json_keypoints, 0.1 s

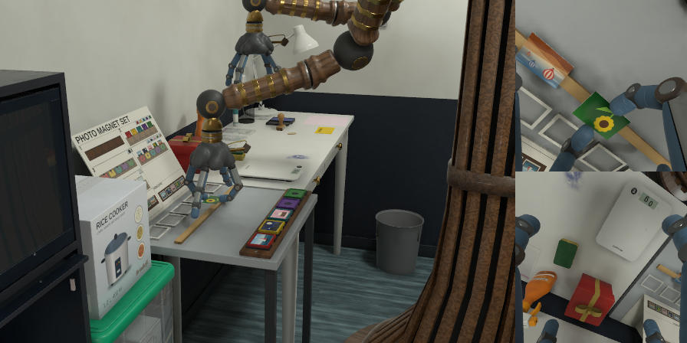R 745 -176 302, 0 0 -100, 0 100 0, 195, tips 0 -110 179, 109 0 179, 0 109 179, -109 0 179. L 604 274 38, 0 0 -100, -97 -26 0, 35, tips 0 28 162, 137 0 165, 0 -27 162, -136 0 165. Base. Camera -343 1548 631, 50 -81 -30, -85 -53 0
{"right": {"points": [745.3, -176.5, 422.1, 745.0, -284.1, 302.0, 745.1, -68.7, 302.2], "thumb": [0.0, -109.6, 178.9], "index": [109.4, 0.0, 179.0], "middle": [0.0, 109.4, 179.0], "ring": [-109.4, 0.0, 179.0]}, "left": {"points": [603.2, 273.6, 158.4, 576.8, 266.7, 38.3, 630.4, 281.1, 38.5], "thumb": [0.0, 28.3, 162.3], "index": [136.8, 0.1, 165.3], "middle": [0.2, -26.8, 162.2], "ring": [-136.3, -0.3, 165.1]}, "base": [0.0, 0.0, 0.000]}

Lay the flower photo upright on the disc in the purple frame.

{"right": {"points": [744.9, -176.8, 422.2, 744.8, -284.3, 302.0, 744.9, -68.9, 302.4]}, "left": {"points": [570.7, 248.0, 168.8, 544.4, 241.5, 48.8, 596.7, 255.5, 48.8], "thumb": [0.0, 27.8, 162.5], "index": [140.8, 0.1, 161.9], "middle": [0.2, -25.9, 161.8], "ring": [-136.4, -0.3, 165.0]}, "base": [-0.2, -0.1, 0.000]}
